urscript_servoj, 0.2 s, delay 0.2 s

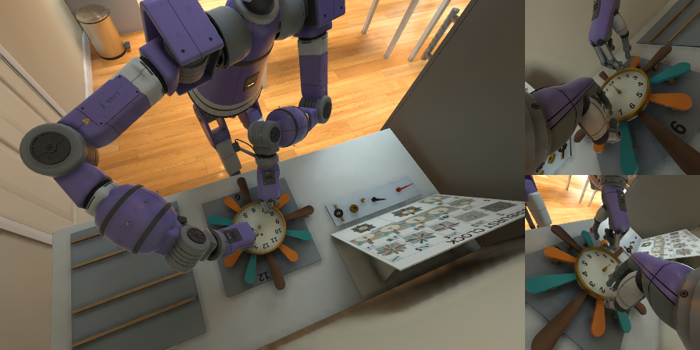R joints 83 82 -84 104 120 -50 -81, 390 -307 82, 7 2 -100, 15 99 3, 21, tips 15 29 124, 24 65 126, 6 65 125, -10 40 66. L joints 48 -1 -72 112 -6 -92 43, 331 -168 64, 7 1 -100, -85 52 -6, 10, tips 17 -29 106, 17 -65 107, 7 -43 74, -10 -40 66. Torso joints 458. Base. Camera 544 -380 785, -35 32 -88, 63 78 3
servoj([1.4465, 1.4275, -1.4670, 1.8137, 2.0982, -0.8730, -1.4061]) # right
rq_move(200) # right
set_thumb([0.015, 0.029, 0.124]) # right
set_index([0.024, 0.065, 0.126]) # right
set_middle([0.006, 0.065, 0.125]) # right
set_ring([-0.010, 0.040, 0.066]) # right
servoj([0.8339, -0.0134, -1.2652, 1.9514, -0.0984, -1.6057, 0.7465]) # left
rq_move(228) # left
set_thumb([0.017, -0.029, 0.106]) # left
set_index([0.017, -0.065, 0.107]) # left
set_middle([0.007, -0.043, 0.074]) # left
set_ring([-0.010, -0.040, 0.066]) # left
set_torso([0.458])
set_base([0.000, 0.000, 0.0000])

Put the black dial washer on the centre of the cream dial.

servoj([1.4596, 1.4406, -1.4563, 1.8297, 2.0964, -0.8921, -1.3876]) # right
rq_move(199) # right
set_index([0.024, 0.064, 0.125]) # right
set_middle([0.007, 0.065, 0.125]) # right
servoj([0.9218, -0.0280, -1.2813, 2.0027, -0.0284, -1.7016, 0.7883]) # left
rq_move(227) # left
set_index([0.017, -0.065, 0.108]) # left
set_ring([-0.010, -0.041, 0.065]) # left
set_base([0.000, 0.000, -0.0001])
